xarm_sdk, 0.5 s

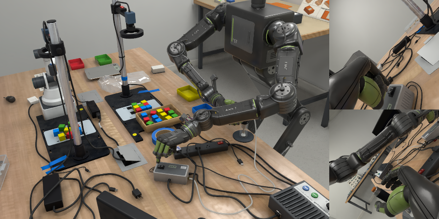R 275 265 118, -56 83 0, 83 56 -1, 42, tips 15 19 124, 21 75 125, 4 75 125, -13 76 121, -27 78 109. L 691 316 64, 54 17 -83, -84 9 -53, 0, tips 21 -44 80, 17 -46 124, 6 -44 74, -10 -40 66, -22 -39 60. Base. Camera 1064 1195 846, -36 -78 -51, -89 44 -5
right.set_servo_cartesian([275.4, 265.5, 118.0, -71.1, -89.4, 15.0])
right.set_gripper_position(369)
right.move_thumb(14.7, 18.6, 124.2)
right.move_index(20.7, 75.5, 125.3)
right.move_middle(3.7, 75.2, 125.5)
right.move_ring(-12.7, 76.0, 121.4)
right.move_little(-27.5, 77.7, 109.3)
left.set_servo_cartesian([691.1, 316.1, 64.2, -147.4, 10.9, -89.1])
left.set_gripper_position(0)
left.move_thumb(21.2, -44.0, 80.2)
left.move_index(17.4, -46.5, 124.1)
left.move_middle(5.8, -43.7, 74.2)
left.move_ring(-10.3, -40.2, 66.3)
left.move_little(-22.4, -39.0, 59.6)
base.move(0.0, 0.0, 0.0)

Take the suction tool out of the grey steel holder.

right.set_servo_cartesian([275.0, 264.9, 117.5, -88.5, -89.5, 32.4])
right.set_gripper_position(254)
right.move_thumb(14.8, 25.4, 124.2)
right.move_index(20.7, 68.0, 125.3)
right.move_middle(3.7, 67.8, 125.5)
right.move_ring(-12.7, 68.5, 121.4)
right.move_little(-27.6, 71.2, 109.3)
left.set_servo_cartesian([691.2, 316.0, 64.1, -147.4, 10.9, -89.1])
left.move_thumb(21.5, -44.4, 80.7)
left.move_index(16.5, -48.1, 124.7)
left.move_middle(5.8, -43.7, 74.1)
left.move_ring(-10.3, -40.2, 66.2)
left.move_little(-21.8, -38.3, 60.1)
